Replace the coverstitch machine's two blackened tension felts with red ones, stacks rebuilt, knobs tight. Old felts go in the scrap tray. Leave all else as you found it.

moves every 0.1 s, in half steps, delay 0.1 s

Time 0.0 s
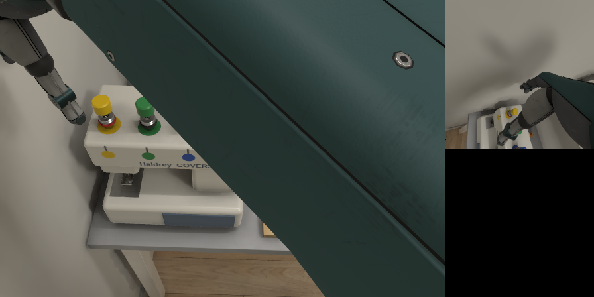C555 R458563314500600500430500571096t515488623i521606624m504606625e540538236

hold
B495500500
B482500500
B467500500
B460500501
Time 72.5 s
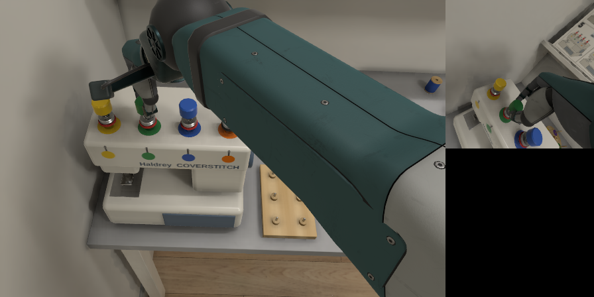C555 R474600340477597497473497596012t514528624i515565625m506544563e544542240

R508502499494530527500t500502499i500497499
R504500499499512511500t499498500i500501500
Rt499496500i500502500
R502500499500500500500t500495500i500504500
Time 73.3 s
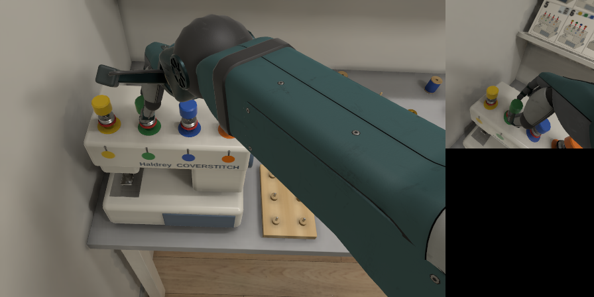C555 R474600340461592499492497600025t514520624i515575625m506544568e546541237

R497500503493488483500m500499505
R494498506486476469500
R492500507484468463500m500500502
R493500504485468467500
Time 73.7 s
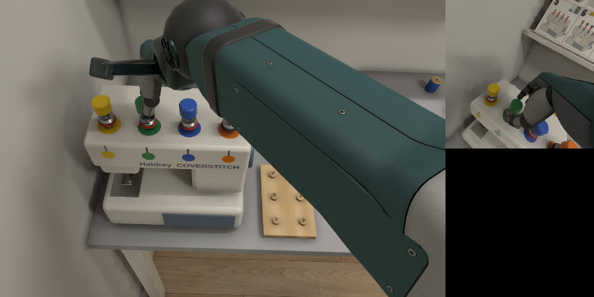C555 R474600341475596490481506598025t515519624i515575625m506543573e541544244

R496500501491480480500
hold
hold
R499500498500500500500
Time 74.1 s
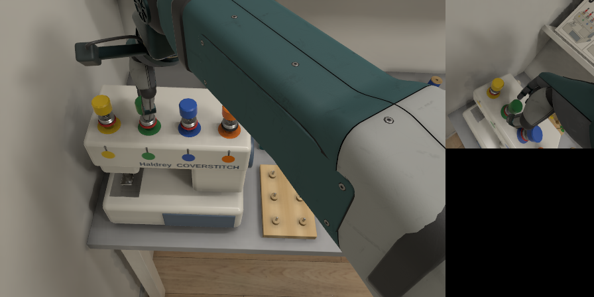C555 R474600341489598482471514595025t515519624i515575625m506544574e538546248

R498500501
R497500509
R493500517
R478502517500498500500
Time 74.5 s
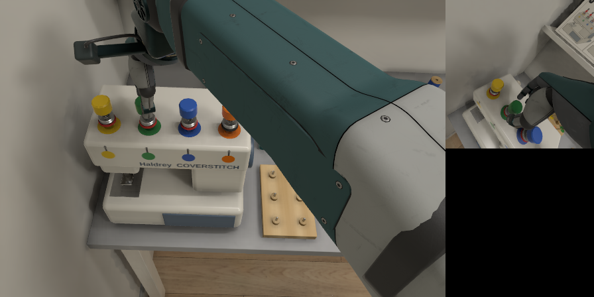C555 R473600342489598482470514595026t515519624i515575625m506544574e537547250

R467500515
R467500523t502504500
R480500536t502507500
R505500541500504500500t500509500
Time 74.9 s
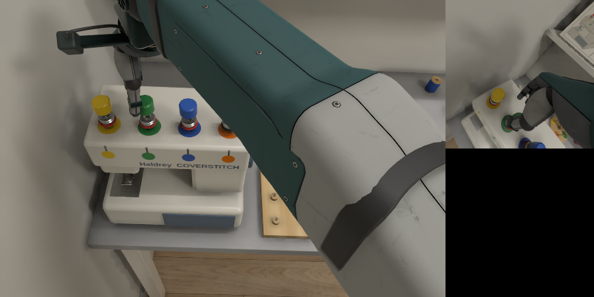C555 R468600347490598482469514594031t518513625i515575625m506544574e533551256

R524500536500506500500t497510500
R538502519500506500500t493508499
R542502499503506501500t491502500
R533500477t494498500
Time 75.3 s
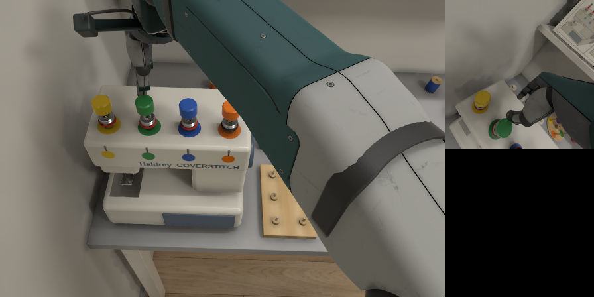C555 R474600351488598482474514596018t515526624i515575625m506544574e535550257

R517500463500500500500t497496500
R498500461499496498500t499493500
R479500467500492500500t502491501
R463500483500492500500t505491501
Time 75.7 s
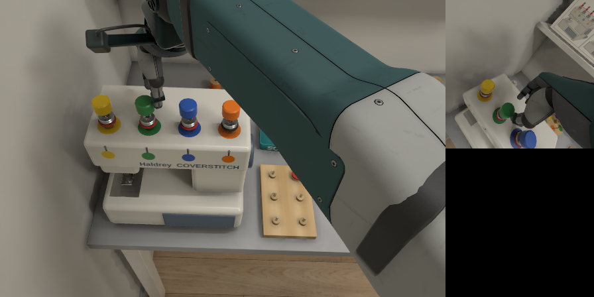C555 R475600344489598483472514595023t506521623i515575625m506544574e538547251

R456500501500494500500t509495501
R463502522t510501501
R480500536t509506500
R502500539500504500500t505509500
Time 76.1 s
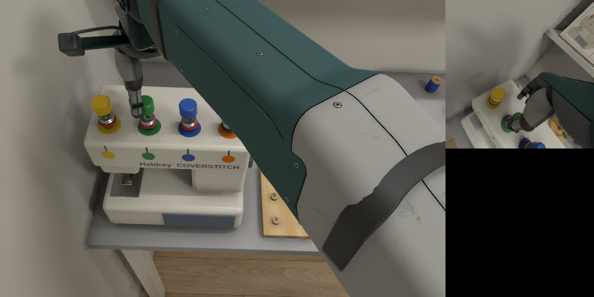C555 R468600347490598482469514594033t518511625i515575625m506544574e533550255

R522500535500508500500t500510500
R536500520500508500500t495510499
R542502501500506500500t493505500
R538502480t491500500
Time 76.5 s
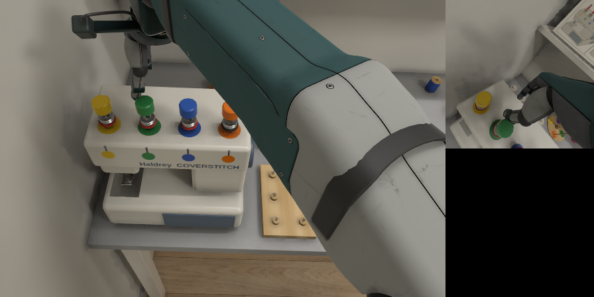C555 R473600351488598482474514596017t523527623i515575625m506544574e535551257

R519502462t490494501
R497502459500494500500t491488502
R478502463500492500500t496484502
R462502481500492500500t502485502
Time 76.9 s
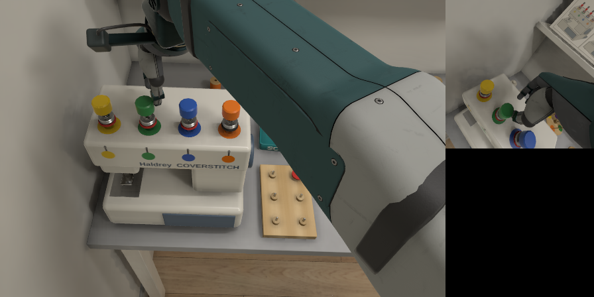C555 R475600345489598482472514595020t505524623i515575625m506544574e538547251

R455502498500494500500t508489502
R462502520t510497501
R480502536t509503501
R505502541500504500500t506507500
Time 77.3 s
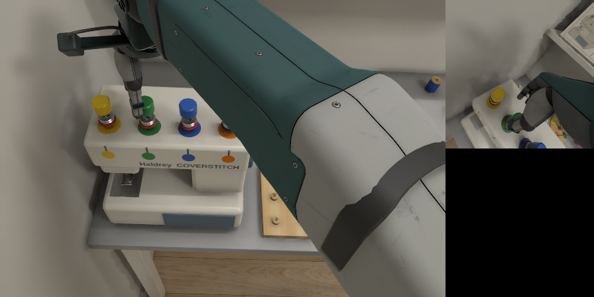C555 R468601347490598482469514594036t517508625i515575625m506544574e533550255

R522500537500508500500t501510500
R536500520500508500500t496512499
R545500502500506500500t490510499
R539502479
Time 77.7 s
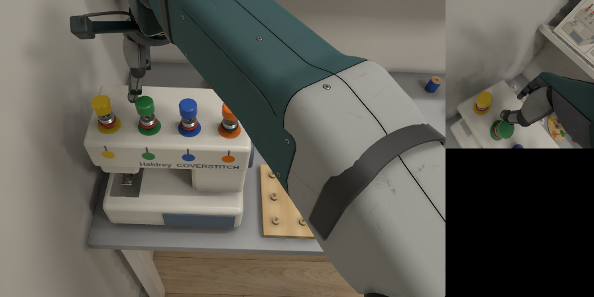C555 R473600351488598482475514596018t526526623i515575625m506544574e535551257

R521502462502498499500t488496501
R494500456502494499500t491491501
R475500462500492500500t496488501
R460502481500492500500t501488502
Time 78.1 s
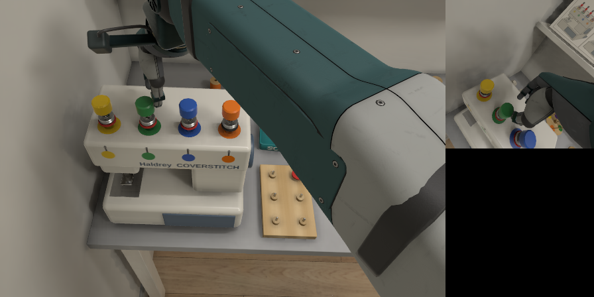C555 R475600344489598483472514595021t506523623i515575625m506544574e538547251

R454502500500494500500t507491502
R462502520t510498501
R478502536t510505501
R505500541500504500500t507509500
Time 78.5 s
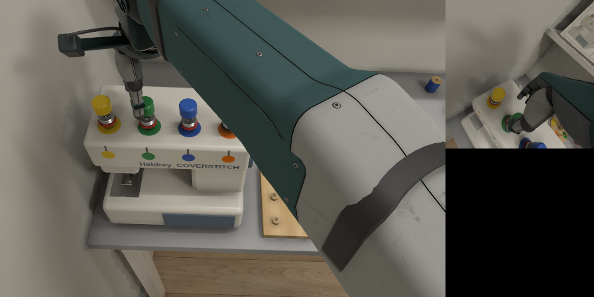C555 R468601347489598482469514594036t516508625i515575625m506544574e533550255

R524500536500506500500t502512500
R538502519500508500500t496512499
R543502503500506500500t493509499
R538500480t490502500
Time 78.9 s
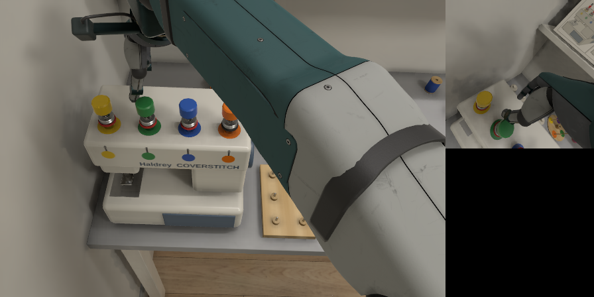C555 R474601351488598482474514596017t524527623i515575625m506544574e535551257

R519502462502498499500t488496501
R495502458502494499500t489490502
R478502459500492500500t493485502
R483502466t500485502
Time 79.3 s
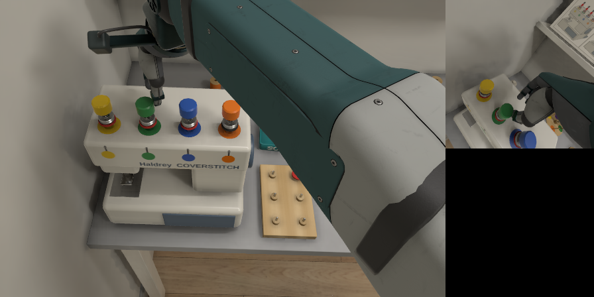C555 R475601345489598483472514595018t505526623i515575625m506544574e538547251

R493502471500496500500t507487502
R499500484500498500500t507494501
R503498497t505501500
R501500502t503504500
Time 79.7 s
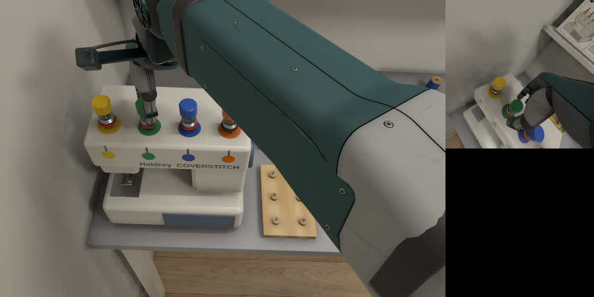C555 R474601341489598482470514594029t513515624i515575625m506544574e538546248

Rt502504500
hold
hold
R497500509
R493500517
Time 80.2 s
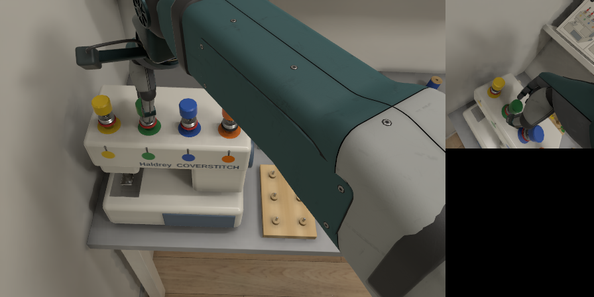C555 R474601341489598483470514595025t515519624i515575625m506544574e538546249

R478502517
R467500515500498500500
R467500523t502505500
R480500536t503508500
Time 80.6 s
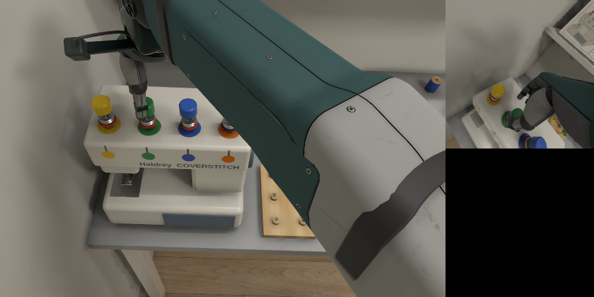C555 R468601345489598482469514594032t515512625i515575625m506544574e534549254

R505500541500504500500t501510499
R524500536500506500500t497510499
R538500519500508500500t493510499
R542500499t491504499
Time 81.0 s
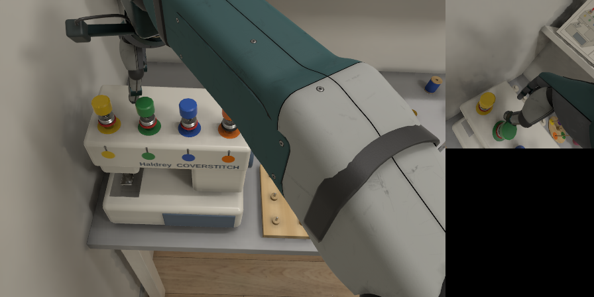C555 R472601352489598482473515595019t518525624i515575625m506544574e534552258

R533500477t494500500
R518500465t496497500
R498500461500496500500t499494501
R478498465500494500500t501491501
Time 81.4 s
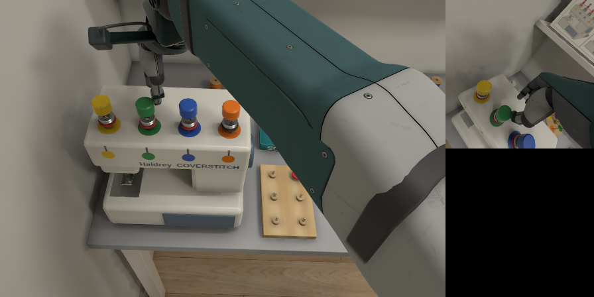C555 R476601346489598483473514595016t509528622i515575625m506544574e538547252

R462500481500492500500t505489502
R455500496500494500500t510487503
R458502513
R468502525t520500503
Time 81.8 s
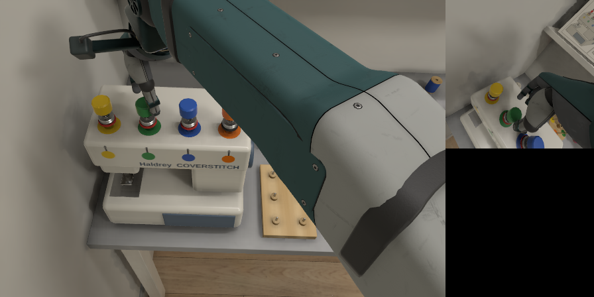C555 R469601344490598482469514594037t504507624i515575625m506544574e534549254

R480502511500500500500t520510501
R495500483500498500500t512512499
R526496464501500502500t503507499
R553498470502502499500t495503500
